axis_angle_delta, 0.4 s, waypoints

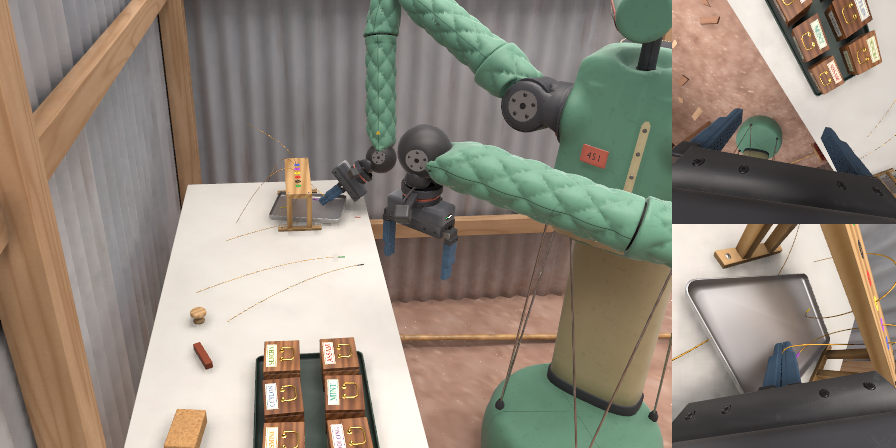R 323 -737 825, 56 -56 -62, 19 -64 75, 0. L 782 -115 1092, 0 0 -100, 0 -100 0, 110. Camera 1665 442 1740, -67 -56 -49, -65 76 0

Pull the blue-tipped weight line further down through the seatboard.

right position: 0.0 0.0 0.0; rotation: -0.56 0.56 0.61 37.1
left position: 0.1 0.0 0.0; rotation: -0.83 -0.55 -0.12 0.1
